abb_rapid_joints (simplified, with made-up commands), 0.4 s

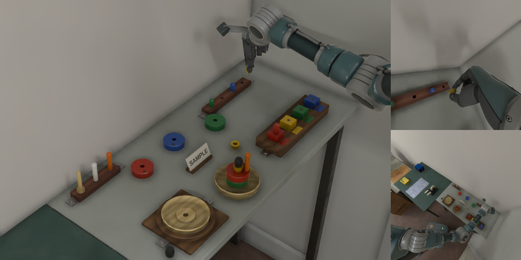R joints 14 51 18 60 14 -68 45, 430 -727 92, -1 -2 -100, 26 -96 1, 2, tips 15 34 125, 16 59 126, 6 43 69, -9 41 61, -22 40 55. Torso joints 771. Base. Camera 310 770 1077, 14 -76 -63, -98 -19 2
MoveAbsJ [14.1,51.2,17.7,60.1,14.0,-67.7,44.8], v10, fine, tool0;
g_MoveTo 1.7;
Set_thumb [14.9,34.3,124.7];
Set_index [15.9,58.5,125.6];
Set_middle [6.3,43.4,69.1];
Set_ring [-9.5,40.9,61.3];
Set_little [-21.6,40.3,55.5];
Set_torso [770.7];
Set_base [0.0,0.0,0.0];

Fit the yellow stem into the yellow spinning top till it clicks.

MoveAbsJ [-8.2,46.0,30.0,89.9,14.6,-80.9,52.4], v300, fine, tool0;
g_MoveTo 0.3;
Set_thumb [15.1,39.9,122.5];
Set_index [16.7,53.3,123.9];
Set_middle [6.2,43.3,68.8];
Set_ring [-9.5,41.0,61.2];
Set_little [-21.4,40.3,55.4];
